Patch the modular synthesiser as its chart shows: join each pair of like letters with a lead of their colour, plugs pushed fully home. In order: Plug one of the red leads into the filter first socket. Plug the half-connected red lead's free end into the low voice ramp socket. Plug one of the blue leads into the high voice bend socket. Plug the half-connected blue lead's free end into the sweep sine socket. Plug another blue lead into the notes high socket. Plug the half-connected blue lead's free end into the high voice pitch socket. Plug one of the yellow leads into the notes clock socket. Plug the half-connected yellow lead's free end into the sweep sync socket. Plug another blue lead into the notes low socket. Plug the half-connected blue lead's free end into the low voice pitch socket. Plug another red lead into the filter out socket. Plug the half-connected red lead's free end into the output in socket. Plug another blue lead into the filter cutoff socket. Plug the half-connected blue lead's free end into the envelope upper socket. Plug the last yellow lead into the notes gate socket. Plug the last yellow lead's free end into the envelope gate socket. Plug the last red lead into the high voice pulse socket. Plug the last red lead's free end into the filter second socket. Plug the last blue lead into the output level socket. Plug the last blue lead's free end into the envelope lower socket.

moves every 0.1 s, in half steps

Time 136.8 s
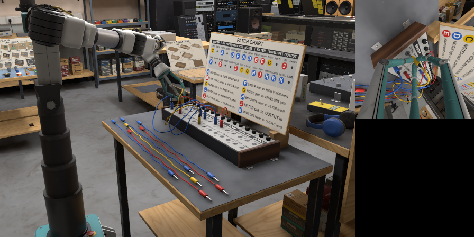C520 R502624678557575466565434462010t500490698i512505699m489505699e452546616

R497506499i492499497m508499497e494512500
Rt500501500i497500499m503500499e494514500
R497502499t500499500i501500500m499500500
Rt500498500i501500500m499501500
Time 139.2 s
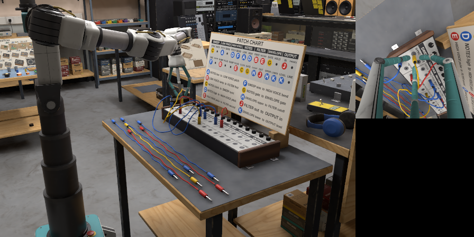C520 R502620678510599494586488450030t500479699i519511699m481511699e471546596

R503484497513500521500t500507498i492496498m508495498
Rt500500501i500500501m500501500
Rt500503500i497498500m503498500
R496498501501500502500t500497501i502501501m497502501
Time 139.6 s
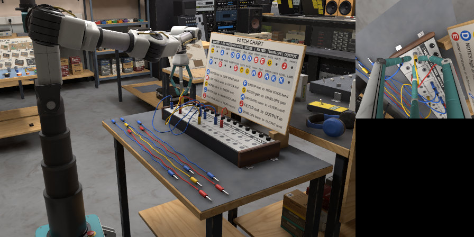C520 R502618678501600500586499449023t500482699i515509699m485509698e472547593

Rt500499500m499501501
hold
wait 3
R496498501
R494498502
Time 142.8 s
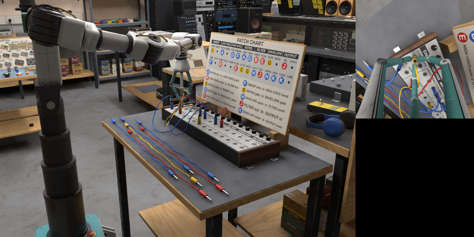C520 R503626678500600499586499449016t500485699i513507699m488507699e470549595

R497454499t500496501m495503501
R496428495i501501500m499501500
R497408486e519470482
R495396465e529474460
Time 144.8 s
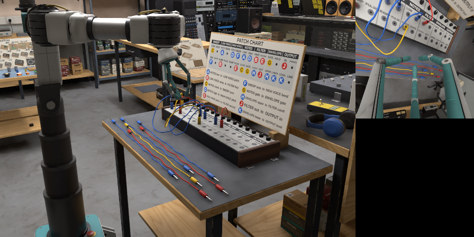C520 R501598593532592478526469408026t500481700i517510699m483510700e487524523

R513520372492542480500
R517524372494540479500
R523528374493540477500
R527532375493542477500
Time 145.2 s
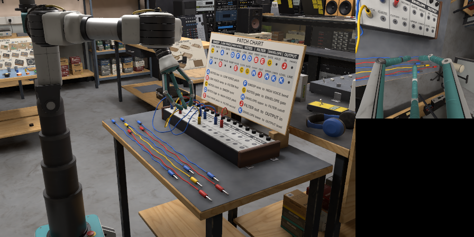C520 R505602571537587467499465406026t500481700i517510699m483510700e483523509

R530536378493542477500
R534542381493542477500
R538546385493540477500
R539554389493540477500
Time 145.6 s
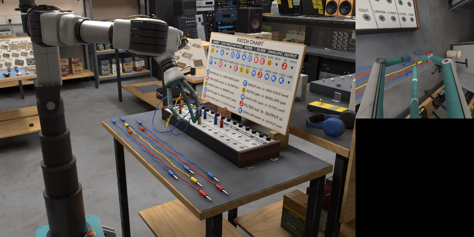C520 R512609550538581455472463411026t500481700i517510699m483510700e478527498

R541564393493540477500
R542576401494538479500e482526471
R539586411494534481500
R533594426496524484500
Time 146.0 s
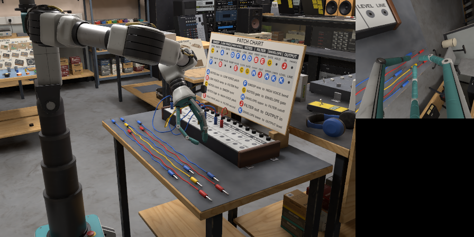C520 R519622532536575444450465421026t500481700i517510699m483510700e475531494

R526600442498514490500
R515592462
R507576480
R501546493
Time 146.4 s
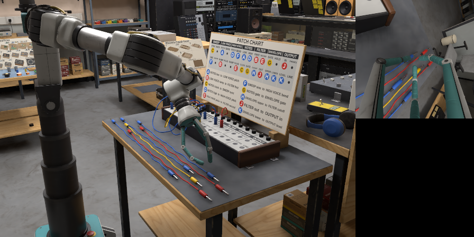C520 R522637526535573442445466424026t500481700i517510699m483510700e474538494

R499522498
hold
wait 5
R499496503
hold
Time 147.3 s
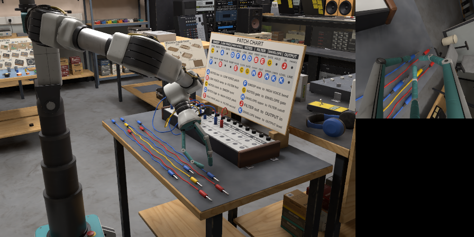C520 R522639526536573442446466423026t500481700i517510699m483510700e474539494

hold
R506508493500504500500
R512522487500508500500
R513532484500508500500
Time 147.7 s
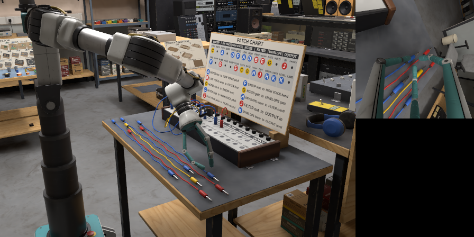C520 R523640525534573441444466424026t500481700i517510699m483510700e474540495

R511534489500506500500
R507524497
R507514501
R503510503
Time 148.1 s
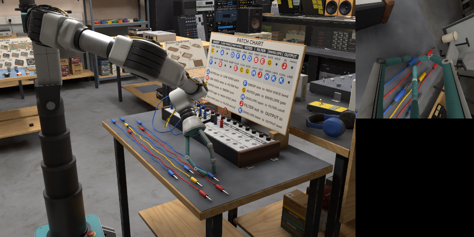C520 R525645523533573440442466426026t500481700i517510699m483510700e475542497

R501510502
R499510503
Rt500504500i498499500m502498500
R496506500t500506500i496498500m503497500
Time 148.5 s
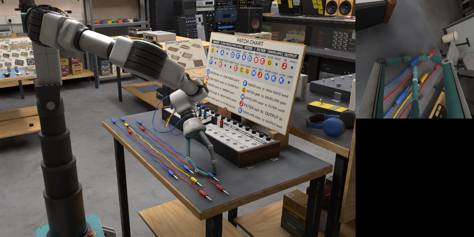C520 R526647524533573440442466426024t500482700i516510699m485511699e475543498

R492504497t500505500i496498500m503496500
Rt500505500i496498500m503496500
Rt500505500i496497500m502496500
Rt500500499i496497500m498499500
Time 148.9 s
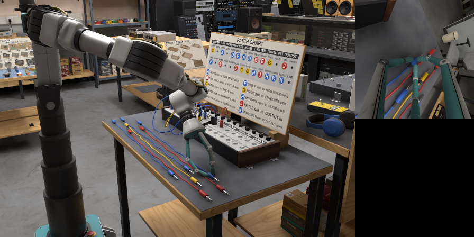C520 R525647523533573441442466426013t500489700i511507699m489509699e475543497

Rt500499499i496497500
Ri496498500
Rt500503500i497499499m500497500
Rt500505499i495498498m503496499
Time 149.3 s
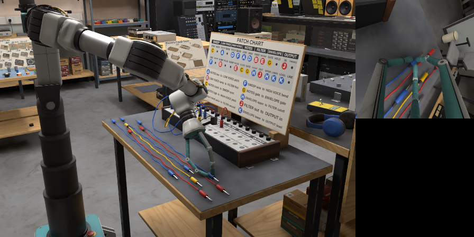C520 R525647523533573440442466426013t500487699i509505700m488509699e475543497

hold
Rt500506498i493496497m506494498
R497496499t500506498i492495497
R497490499m506494498
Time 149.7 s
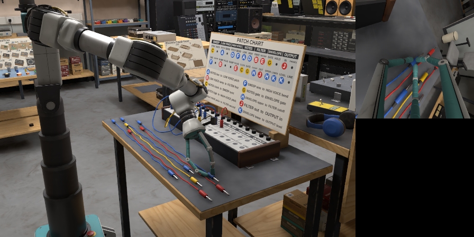C520 R525647523533573440442466426010t500489699i508505699m489508698e475543497

R498486501t500506498m506494498
R495474504
R492456512
R486432523503502501500
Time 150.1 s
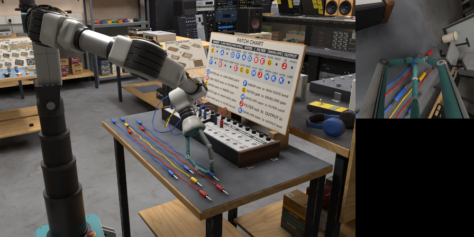C520 R525645523533573441442466426006t500490699i504502697m489508699e475542496

R482408535509504501500
R479392543520508503500e490448470
R478388548530512505500e481450458
R480388551537516507500e478450455
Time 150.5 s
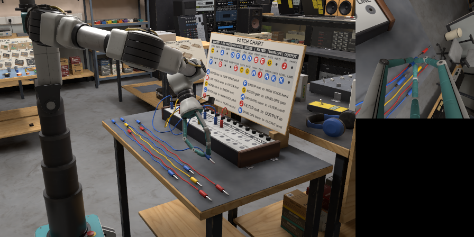C520 R522628530530579447440473425006t500490699i504502697m489508699e473534492

R479394556542518507500
R482398561544518508500
R482402568544518508500
R482410574544518508500
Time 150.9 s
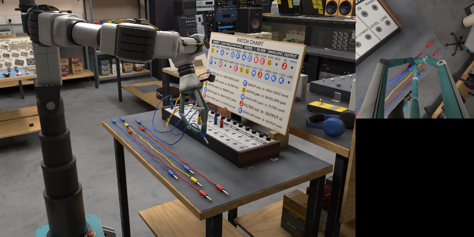C520 R518612541522591466433488426006t500490699i504502697m489508699e470528486

R485418581544518508500
R488428589544518508500
R491436594546518507500
R493446600546518507500
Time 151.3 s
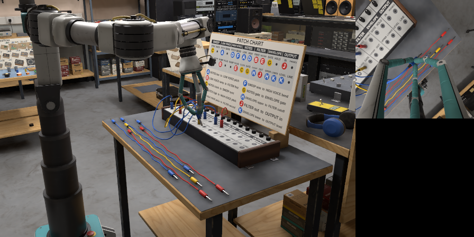C520 R516600557515598488426503433006t500490699i504502697m489508699e469526485

R498456602546518507500
R503464604546518507500
R510470606546518507500e506510510
R516476608546516507500e510510515
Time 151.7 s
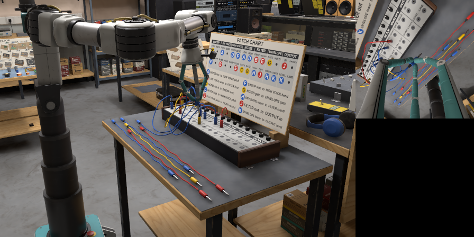C520 R516594576511599513419516444006t500490699i504502697m489508699e471527487

R522482608545516505500
R527490605545518505500
R534494605545518505500
R539502603546518507500
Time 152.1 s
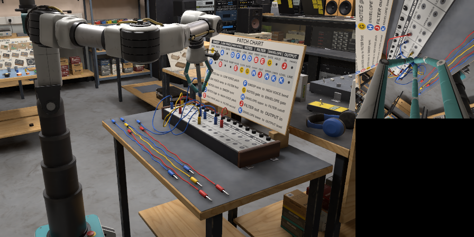C520 R521592595510593536413526458006t500490699i504502697m489508699e473530490

R542512599546518507500
R545534594542516507500
R545558590536514503500
R538584573524510501500
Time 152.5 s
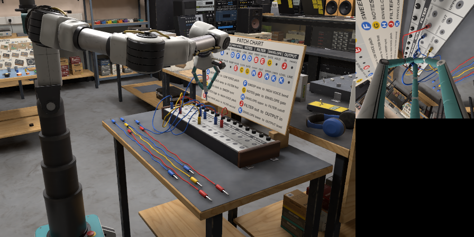C520 R528595611510583554409530471006t500490699i504502697m489508699e476538496

R525604552515506500500
R512606530
R503596514
R498568505
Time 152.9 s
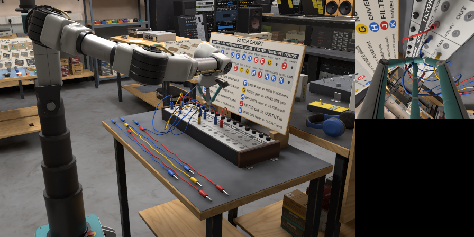C520 R533613620511578561408531477006t500490699i503501697m489508699e476548501

R496538501
hold
Rt500505499i498498499m505496498
hold
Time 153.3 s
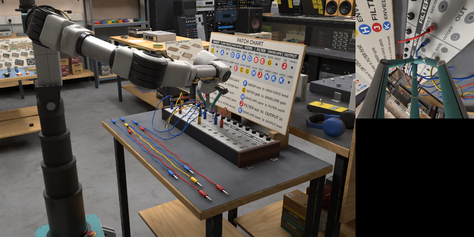C520 R533618620511578561408532477000t500492698i502502697m492505698e476550502

Rt500498502i504501503m498501502
Rt500502501i501500503m501500502
Rt500503501
Rt500505500i497498501m504498500
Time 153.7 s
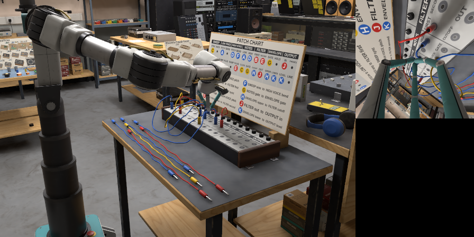C520 R533618620511578561408532477001t500493700i503503700m492505700e476550502

Rt500506500i496497500m505497500
Rt500507499i495496499
Rt500508499m506497499
Rm507496499
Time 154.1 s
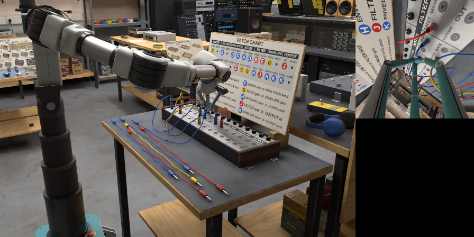C520 R533618620511578561408532477000t500495701i503504701m493504701e476550502

Rm508495498
Rt500506498i497496498m505497498
Rt500510496i491493496m510494495
Rt500513495i487491494m513492494
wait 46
R498492505487492499500e512482523
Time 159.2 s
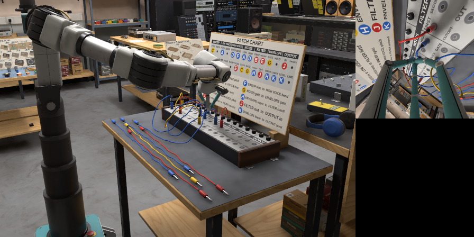C520 R533618620511578561408532477000t500496701i503504701m494503701e476550502

R499486507474484500500t500508496i491492495m510495495e527464545
R498478512465478499500t500498497i501498497m501499497e536456563
R498480512461476499500t500489498i509503498m493504498
R494480513461474499500t500488499i511505499m491505499
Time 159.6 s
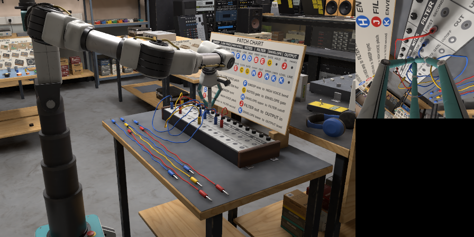C520 R533617620506587549411527462002t500492699i505504699m493504699e481544510

R494480513460474497500
R492484516460474497500
R490486519460474497500
R489490520461474499500
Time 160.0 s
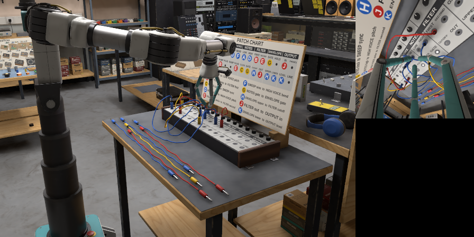C520 R532615621501596529419518444021t500483699i514509699m485508699e486538524

R489494520461476499500
R487496520461476499500
R488498518462476498500
R491498515471482499500
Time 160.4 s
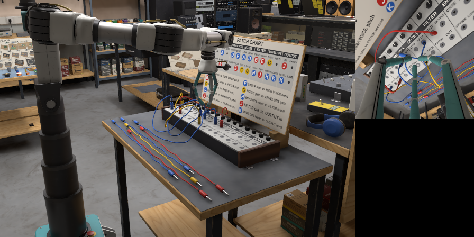C520 R530615623499600505429502430021t500483699i514509699m485508699e489533540

hold
hold
hold
hold
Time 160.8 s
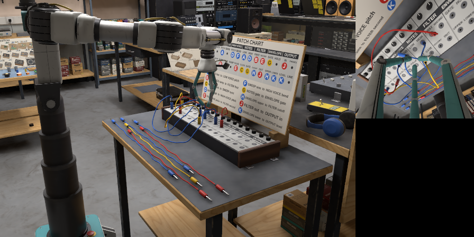C520 R530615623499600500431499428021t500483699i514509699m485508699e489532545

hold
R496508501
R494520502
R494530502
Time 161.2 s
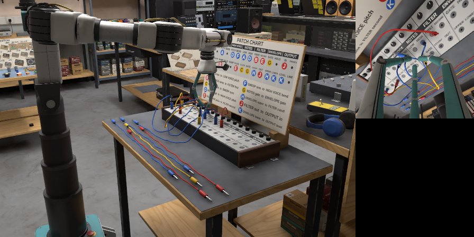C520 R529617623499600500431499428021t500483699i514509699m485508699e489532545

R494532502
R496530501
R496526501
R496518501
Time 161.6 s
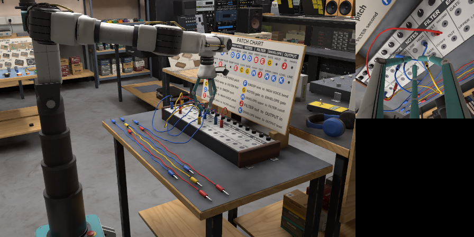C520 R529622624499600500431499428021t500483699i514509699m485508699e488535546

hold
hold
Rt500502500i498499500m502499500
R498498501t500504500i497498500m504498500
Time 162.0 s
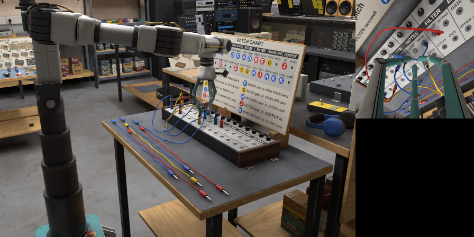C520 R529623624499600500431499428020t500484699i514508699m485508699e488536546

Rt500504500i497498500
Rt500504500i497498500m504498500
Rt500504500i497498500m504498500
Rt500504500i497498500m504498500
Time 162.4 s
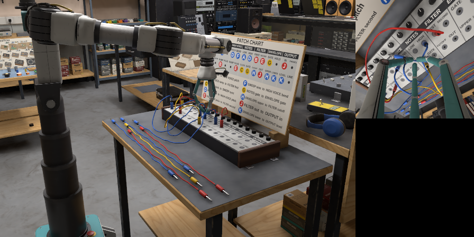C520 R529623624499600500431499428008t500490699i509506699m491505699e488536546

Rt500504500i497498500m504498500
Rt500504500i497498500m504498500
Rt500504500i496498500m504498500
Rt500505500i496497500m505497500
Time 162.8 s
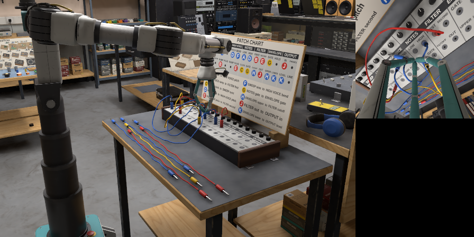C520 R529623624499600500431499428002t500494700i507504700m493504700e488536546

Rt500505500i495497500
Rt500506500i495497500m506496499
Rt500507499i494496499m508495498
Ri493496499
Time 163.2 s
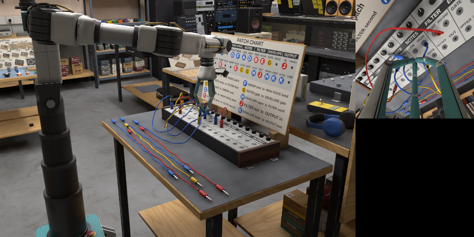C520 R529623624499600500431499428000t500496701i506504701m494504702e488536546

Rt500506498i493496497m507495497
Rt500511496i487492494m513492494
Rt500515494i482489491m518489491
Rt500516493i482489491m519489490
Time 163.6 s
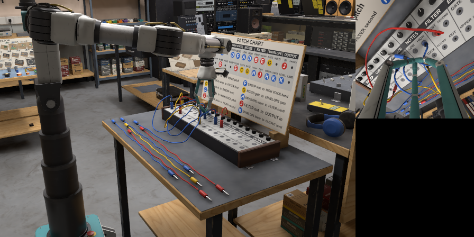C520 R529623624499600500431499428000t500497701i505504701m495503701e488536546

Rm519489491
hold
hold
R496484501
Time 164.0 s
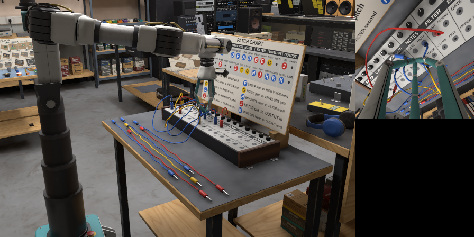C520 R529623624499600500431499428000t500498700i505504701m495504701e488536546

R496468500
R497452497
R496446495
R496442491
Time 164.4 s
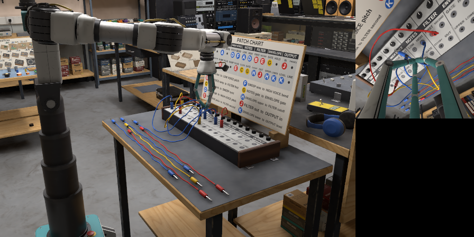C520 R529616623499600500431500428000t500498700i505504701m495504701e489533545

R496442489
R496442484
R494442481
R494448479
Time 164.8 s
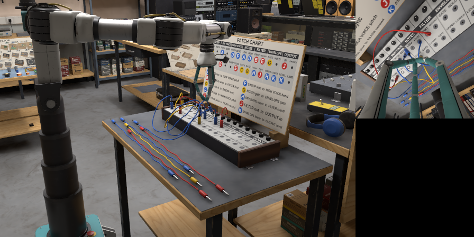C520 R529607620499600500431500428000t500498700i505504701m495504701e489529541

R493452477
R493466483
hold
hold
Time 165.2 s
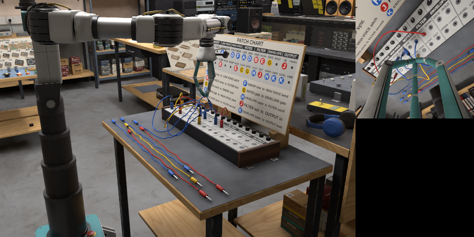C520 R528602617499600500431500428000t500498700i505504701m495504701e489526538

hold
hold
hold
hold
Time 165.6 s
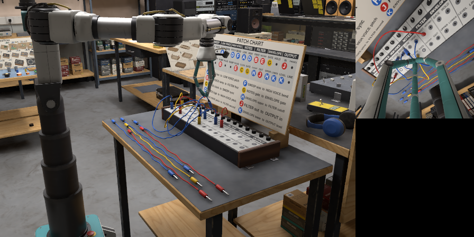C520 R528602617499600500431499428000t500498700i505504701m495504701e489526538

hold
hold
hold
hold
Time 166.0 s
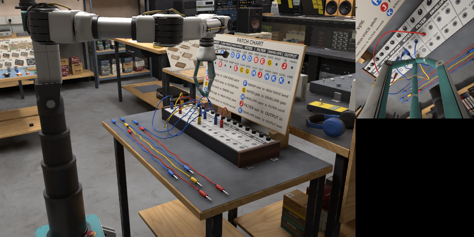C520 R528602617499600500431499428000t500498700i505504701m495504701e489526538

hold
R493476492
R486456482
R475438465499506498500
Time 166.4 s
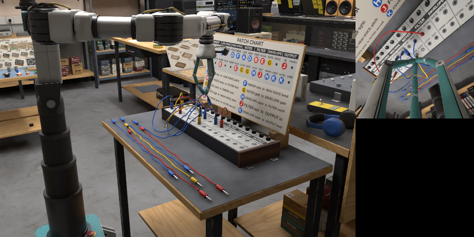C520 R527598616499600500431500428000t500498700i505504701m495504701e489524536

R465438450500512500500
R463448441500526500500
R467462444500536500500
R470476447498544501500
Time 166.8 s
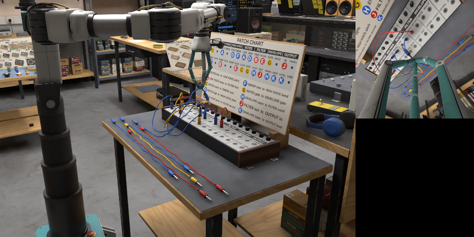C520 R522590606500600500421500439000t500498700i505504701m495504701e488521525

R473484450498546501500
R474490452498548501500
R475492450501548502500
R477494449501548502500
